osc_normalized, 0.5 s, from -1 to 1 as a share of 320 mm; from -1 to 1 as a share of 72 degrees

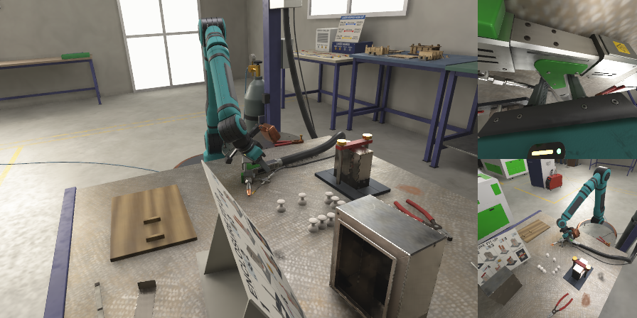R 643 60 21, -13 55 -82, -97 -24 0, 37. Camera 1716 -324 562, -88 24 -40, 28 96 -5

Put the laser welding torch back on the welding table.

[-0.002, 0.003, -0.005, -0.003, -0.004, 0.008, 0.05]
